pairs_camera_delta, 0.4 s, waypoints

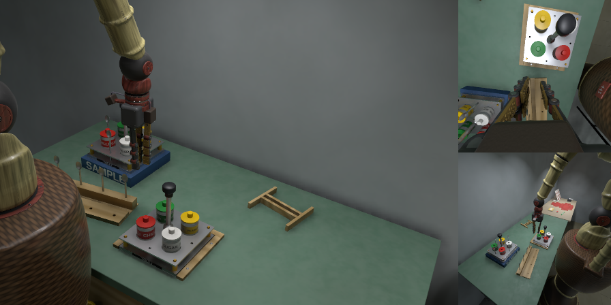R -251 20 1304, -7 87 49, -33 45 -83, 26. Base. Camera 896, 8 -86 -50

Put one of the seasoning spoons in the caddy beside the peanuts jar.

position x=-56 y=+16 z=+75 rotation rx=+0.6 ry=-0.2 rz=+0.4 | base forward=+0 left=+0 turn_left=+0.0
